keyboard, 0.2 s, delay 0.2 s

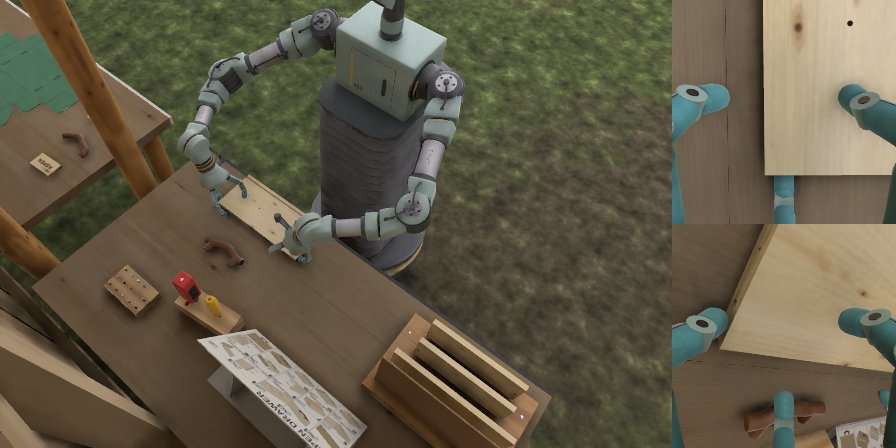R -333 1343 897, 33 91 -26, 71 -42 -56, 90, tips 0 -54 147, 46 26 147, -46 26 147. L -123 1344 729, -33 91 27, 19 -21 96, 91, tips 0 53 147, 46 -27 147, -47 -27 146. Base. Camera 2141, 2 86 52, 100 -2 0

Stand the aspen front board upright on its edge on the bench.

R> d3 s1 x1 L> a1 w2 x12 middle 1 0 0
